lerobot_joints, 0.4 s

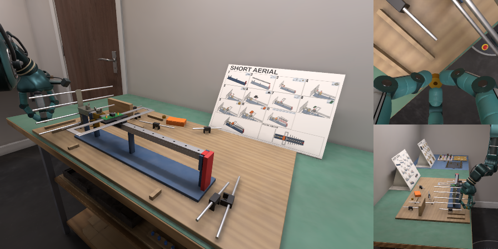R joints -72 12 93 -33 -81 -125, 263 365 76, 0 0 -100, -97 -26 0, 12, tips 0 -15 152, 13 7 152, -12 7 152. Torso joints 768. Base. Camera 46 -362 315, 78 50 -38, 56 -83 5
{"j1.pos": -71.7, "j2.pos": 11.7, "j3.pos": 92.7, "j4.pos": -33.0, "j5.pos": -81.3, "j6.pos": -125.1, "grip.pos": 8, "thumb_x.pos": 0.0, "thumb_y.pos": -14.6, "thumb_z.pos": 151.7, "index_x.pos": 12.7, "index_y.pos": 7.3, "index_z.pos": 151.5, "middle_x.pos": -12.4, "middle_y.pos": 7.2, "middle_z.pos": 151.6, "t1.pos": 768.1, "forward.pos": 0.0, "left.pos": 0.0, "turn_left.pos": 0.0}

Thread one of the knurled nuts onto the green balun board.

{"j1.pos": -67.6, "j2.pos": 13.7, "j3.pos": 109.3, "j4.pos": -31.4, "j5.pos": -95.4, "j6.pos": -137.3, "grip.pos": 0, "thumb_x.pos": 0.0, "thumb_y.pos": -6.9, "thumb_z.pos": 148.0, "index_x.pos": 2.8, "index_y.pos": 2.0, "index_z.pos": 146.0, "middle_x.pos": -2.5, "middle_y.pos": 1.8, "middle_z.pos": 145.9, "t1.pos": 768.2, "forward.pos": 0.1, "left.pos": 0.0, "turn_left.pos": 0.0}
